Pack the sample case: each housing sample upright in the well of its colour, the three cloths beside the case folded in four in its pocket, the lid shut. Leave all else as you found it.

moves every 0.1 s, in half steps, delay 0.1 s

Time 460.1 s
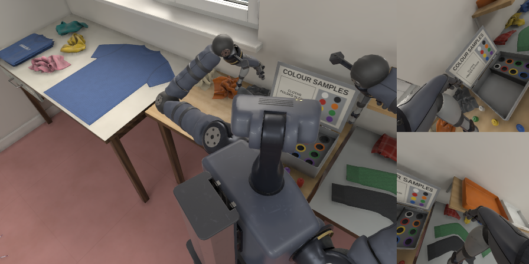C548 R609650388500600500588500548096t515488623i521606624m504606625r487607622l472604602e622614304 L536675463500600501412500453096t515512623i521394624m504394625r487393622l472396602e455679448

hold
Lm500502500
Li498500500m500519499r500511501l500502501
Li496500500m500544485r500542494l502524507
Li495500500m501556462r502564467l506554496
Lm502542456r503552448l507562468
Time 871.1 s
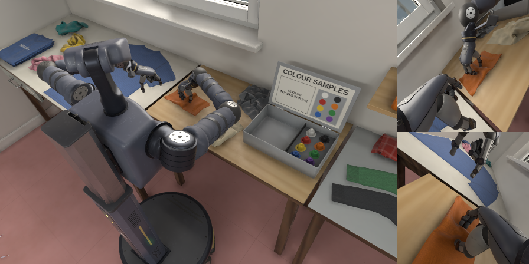C548 R462747528498600499427499569036t515522624i523573625m506573624r490540564l479539557e514694442 L421722530500600500409500458054t515500624i515406626m506457574r490460566l479461559e321666502

Rt500496501i501501501m500500501l500500502
Rt500501500l500500502
Rt500509499i500497499m500498499r500500499l500500501
Rt501514498i499495499m500495499r500500497l500500497
Rt501517497i499493499m500493498l501500497
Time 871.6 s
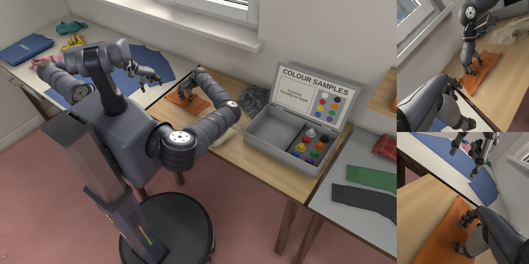C548 R462747528498600499427500569038t515520624i524574626m506574625r490540566l479539559e514694442 L421722530500600500409500458054t515500624i515406626m506457574r490460566l479461559e321666502

Rt502517496i499492499m500492498r500500497
Rt501513496i499492498m500493498r500500497l501501498
Rt500506499i500494499m500495500l500500498
Rt499499501i500497500m500498501r500500497l500500498
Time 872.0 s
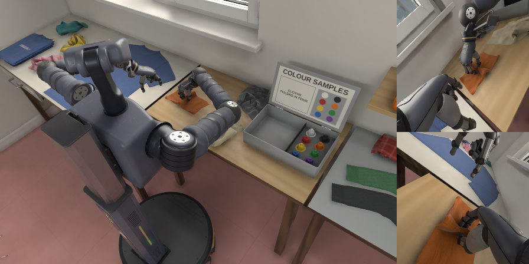C548 R462747528498600499427500569010t517540620i523566624m506565623r490540562l479539556e514694442 L421722530500600500409500458054t515500624i515406626m506457574r490460566l479461559e321666502

Rt499495502i500500501m500500501r500500497l500500498
Rt499495502i500500501m500500501l500501498
Rt500495502i500501501m500501501r499501498l500501498
Rt500500501i500499500m500499500l500501499
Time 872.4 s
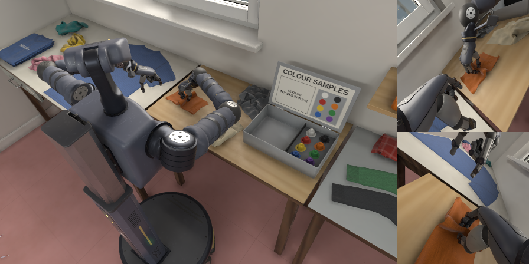C548 R462747528498600499427500569012t515537622i523563624m506563624r490540558l479540553e514694442 L421722530500600500409500458054t515500624i515406626m506457574r490460566l479461559e321666502

Rt500502500l500501499
Rt501506498i500497499m500497499r500502499
Rt501512495i500493498m500493498
Rt501513495i500493498
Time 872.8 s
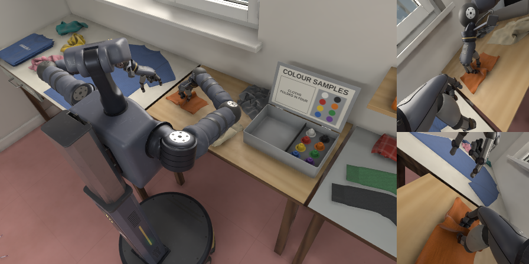C548 R462747528498600499427500569007t516540622i523562624m506561623r490542557l478541552e514694442 L421722530500600500409500458054t515500624i515406626m506457574r490460566l479461559e321666502

Rr500501499
Rt501509497i499495499m499495499
Rt501510497m499495498l500501499
Ri499494499m499494498
Rt501511496
Ri499493498m500493498
R500500500t501512496i499493498
R500496500t501512495
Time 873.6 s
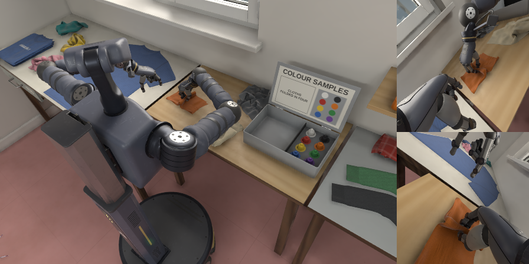C548 R462747528498600499427500569001t516543621i523559624m506558624r490543556l478542551e514694442 L421722530500600500409500458054t515500624i515406626m506457574r490460566l479461559e321666502

R500492500t501513495i499492498m500493497
R500488500m500492496
R500484500
R500480500i499491497
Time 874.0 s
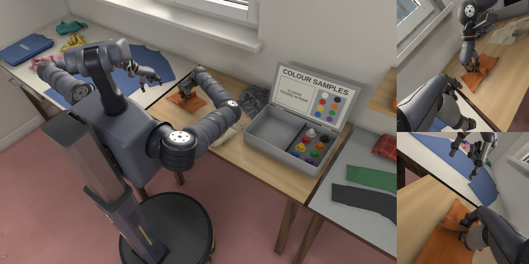C548 R462745528498600499427500569001t516543622i523559625m506558624r490543556l478542551e514693442 L421722530500600500409500458054t515500624i515406626m506457574r490460566l479461559e321666502

R500478500
R500476500
R501476499t501514494
R500480500
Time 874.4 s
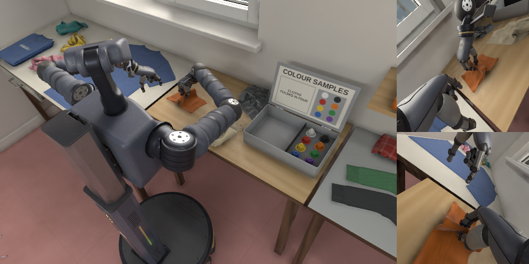C548 R462740528498600499427500569000t516543622i523558625m506558624r490543556l478542551e515691442 L421722530500600500409500458054t515500624i515406626m506457574r490460566l479461559e321666502

R500484500
R500478500m499491497 L501498499
R501468499
R501460499 L501496499
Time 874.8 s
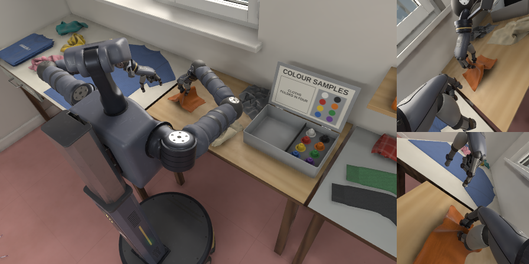C548 R462736528498600499427500569000t516543622i523558625m506558625r490543556l478542551e516689443 L421722530500600500409500458054t515500624i515406626m506457574r490460566l479461559e321666502

R503456500t501515494 L503496497
R507454499m500491496 L503496497
R510452496503498500500 L504496499500502500500
R514454491i499491497e520472494 L506494497
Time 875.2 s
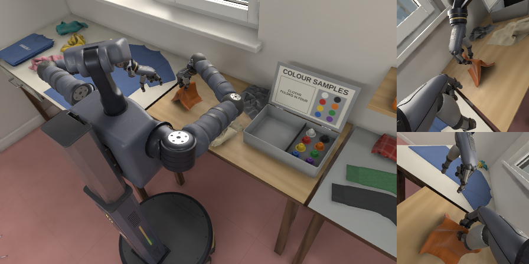C548 R463726528498600499427499569000t516542622i523558625m506558625r490543556l478542551e517685443 L421721529500600500409500459054t515500624i515406626m506457574r490460566l479461559e321665502

R517458491 L507492496500502500500
R520464489503498500500 L508492497500504500500
R523472486 L510492496501506501500
R528476483501498501500 L513492496500506500500
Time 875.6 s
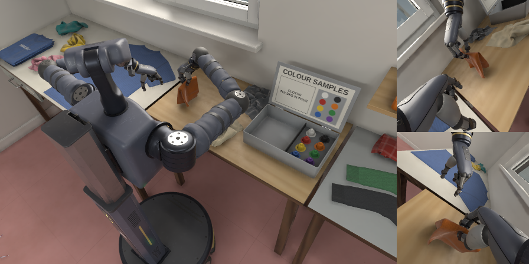C548 R467718526499600501426498567000t517542622i523558625m507558625r490543556l478542551e521680441 L423720529500600500408500461054t515500624i515406626m506457574r490460566l479461559e322665503

R531478480 L515492493500506500500
R535480476501498501500 L518490493500506500500
R538482473501496501500 L521490493500506500500
R539486471 L523492494500506500500
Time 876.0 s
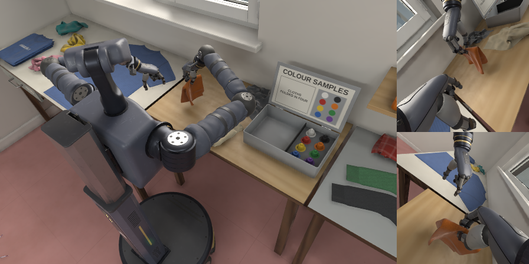C548 R474713522498600503425497566000t517542622i523558625m507558625r490543556l478542551e527679437 L426718528500600500406500465054t515500624i515406626m506457574r490460566l479461559e324664505

R539490471500498503500 L524494493500506500500
R539492471 L524494493500506500500
R539494471501498501500 L525494491500506500500t500501500i500499500e520484517
R537498471 L527496490500508500500e524482518
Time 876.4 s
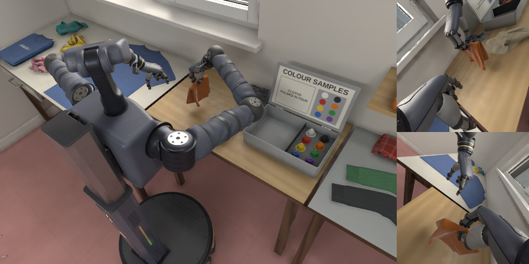C548 R482711516496600503424495565000t517542622i523558625m507558625r490543556l478542551e533680430 L431716526500600500405500469054t515500624i515406626m506457574r490460566l479461559e328662509

R535500473 L530496490500512500500t500502500i500498500
R537500474 L534496491500512500500
R538500473499500501500e522498466 L537496491500512500500
R537500471500500503500 L538498490500512500500
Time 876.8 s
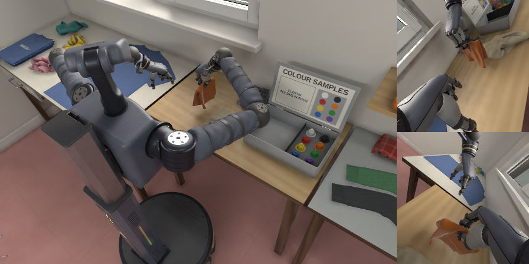C548 R490711510496600504424495565000t517542622i523558625m507558625r490543556l478542551e538681423 L438716524500600500403500477057t515502624i515404626m506457574r490460566l479461559e334658513

R537500471 L539498488501512499500t500501500i500499500
R538500473 L541498490501512499500
R538498473 L542498488500512500500t500502500i500498500
R537498471501500501500 L544498490499510499500t500501500i500499500
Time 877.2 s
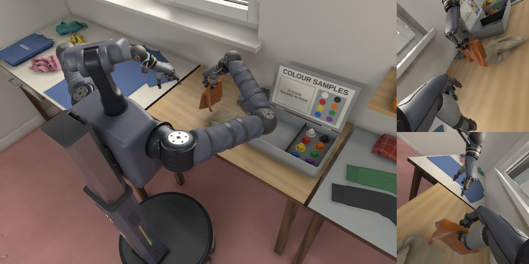C548 R499711503495600504424494565000t517542622i523558625m507558625r490543556l478542551e543682414 L447715522500600500401500487059t515504624i515403626m506457574r490460566l479461559e344655519

R537500471 L545498488499510499500t500501500i500499500
R537500471 L544498487500512500500
R535500473 L544498487500512500500t500501500i500499500
R534500471 L542500488500512500500
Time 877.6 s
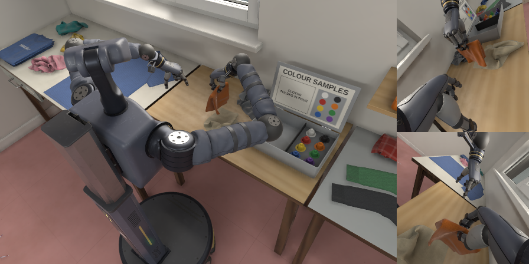C548 R506711498494600505424492565000t517542622i523558625m507558625r490543556l478542551e545682408 L456715519500600500400500494061t515505624i515402626m506457574r490460566l479461559e352653522

R534500471501500501500 L542500488500512500500t500502500i500498500e547486512
R534500471e512498465 L542500488501510499500
R535500473501500501500e511496466 L541500487501510499500t501503500i501498500
R534500474501500501500e508500469 L541504487500510500500
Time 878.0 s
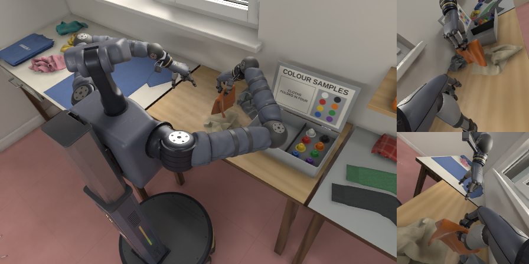C548 R513711492494600506424491565000t517542622i523558625m507558625r490543556l478542551e548683401 L465715517500600500400500502064t514507624i515399625m506457574r490460566l479461559e362651525

R531504474501500504500e507506467 L541508487500510500500t500502499i500498499
R532506473e507504467 L542508485500510500500t500501500
R531506471501500501500e507502467 L542510485500508500500t500502499i500496498
R529504473501500501500 L542512485500508500500
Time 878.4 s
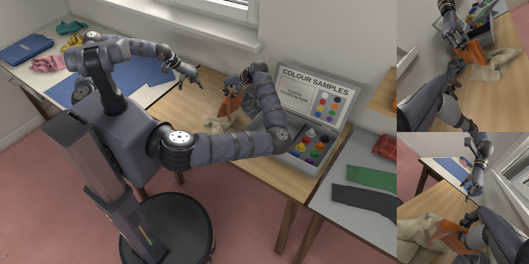C548 R520712487492599507425489565000t517542622i523558625m507558625r490543556l478542551e550683394 L474717514500600500400500510066t515509624i515401626m506457574r490460566l479461559e372651527

R528504474503500503500 L539512486499510499500t500502499i500494498
R528506477 L537510488500510497500
R522506480 L532510490501506499500t500502500
R514502486 L521508493500504500500
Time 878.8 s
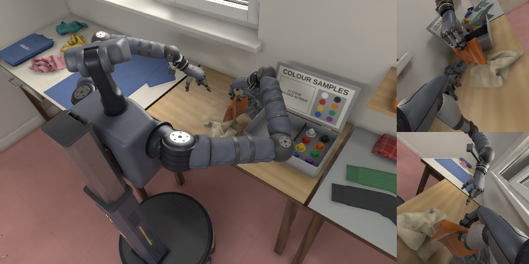C548 R526713481490599508425487565000t517542622i523558625m507558625r490543556l478542551e551684388 L482719511500600500401500517069t515511623i515398625m506457574r490460566l479461559e381652528

R508502491501500501500 L510504496i500496499
L504500499500502500500
hold
L500500500
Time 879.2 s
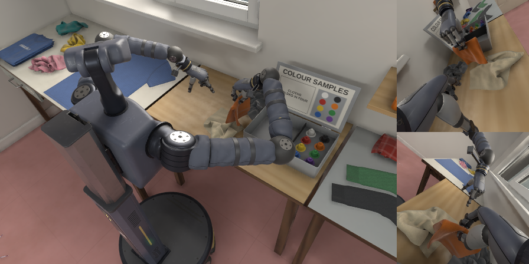C548 R527714480490599509425486565000t517542622i523558625m507558625r490543556l478542551e551685385 L485720510500600500402500518072t515512623i515395624m506457574r490460566l479461559e385653528

hold
hold
hold
hold
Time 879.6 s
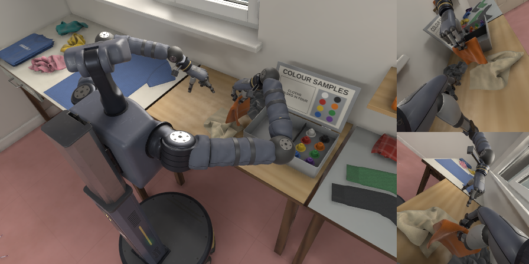C548 R527714480490599509425486565000t517542622i523558625m507558625r490543556l478542551e551685385 L485720510500600500402500518072t515512623i515394624m506457574r490460566l479461559e385653528

hold
hold
hold
hold
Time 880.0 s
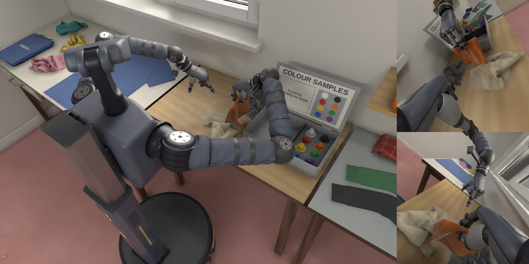C548 R527714480490599509425486565000t517542622i523558625m507558625r490543556l478542551e551684385 L485720510500600500402500518072t515512623i515394624m506457574r490460566l479461559e385653528

hold
hold
hold
hold
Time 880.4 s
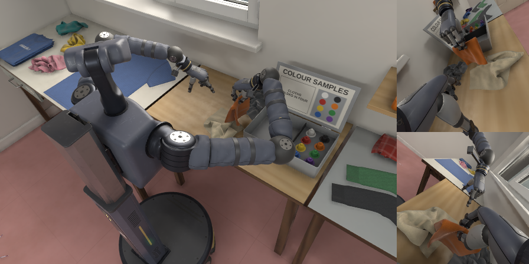C548 R527714480490599509425486565000t517542622i523558625m507558625r490543556l478542551e551684385 L485720510500600500402500518072t515512623i515394624m506457574r490460566l479461559e385653528

hold
hold
hold
hold
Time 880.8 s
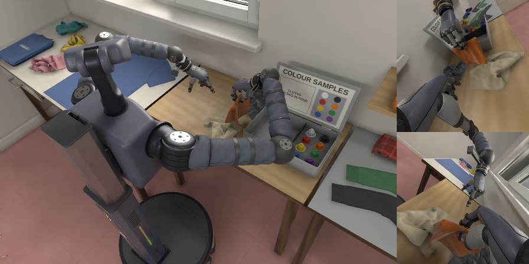C548 R527714480490599509425486565000t517542622i523558625m507558625r490543556l478542551e551685385 L485720510500600500402500518072t515512623i515394624m506457574r490460566l479461559e385653528

hold
hold
hold
hold
hold
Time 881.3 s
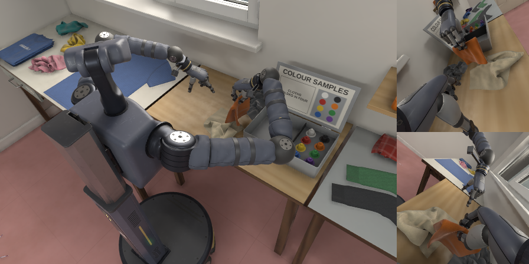C548 R527714480490599509425486565000t517542622i523558625m507558625r490543556l478542551e551685385 L485720510500600500402500518072t515512623i515394624m506457574r490460566l479461559e385653528

hold
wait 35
R501500499
R503502497
R507508493501500501500
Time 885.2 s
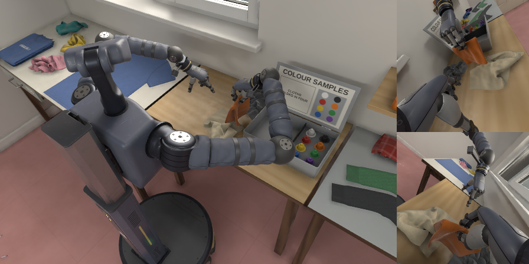C548 R528714480490599509425486565000t517542622i523558625m507558625r490543556l478542551e551685385 L485720510500600500402500518072t515512623i515394624m506457574r490460566l479461559e385653528

R510510490503500503500
R514512489501500504500
R515514487504500504500
R515516487504500504500
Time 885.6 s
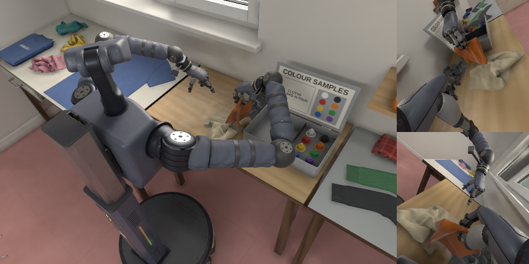C548 R530716478487599510425484564000t517542622i523558625m507558625r490543556l478542551e551686383 L485720510500600500402500518072t515512623i515394624m506457574r490460566l479461559e385653528

R517514486
R517512486503500503500
R515512484504500504500
R515510484503500506500
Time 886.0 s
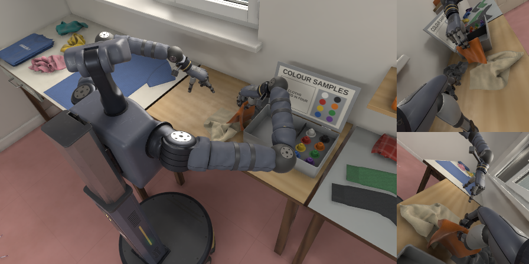C548 R534719474484598514426479564000t517542622i523558625m507558625r490543556l478542551e550688378 L485720511500600500402500518072t515512623i515394624m506457574r490460566l479461559e385653528

R517510486503500506500
R517508486504500504500
R518508484504500504500
R518508484504500504500
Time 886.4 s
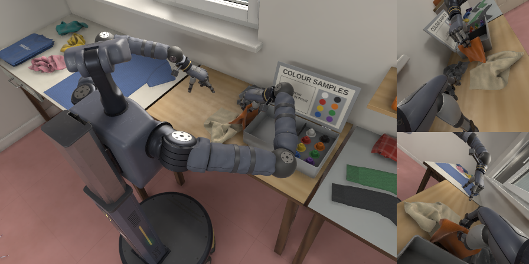C548 R537721472481597516427476563000t517543622i523558625m507558625r490543556l478542551e550689376 L485720511500600500402500518072t515512623i515394624m506457574r490460566l479461559e385653528

R518508484504498504500
R518508484503498506500e498498484
R518506484504500507500
R518506484506500506500
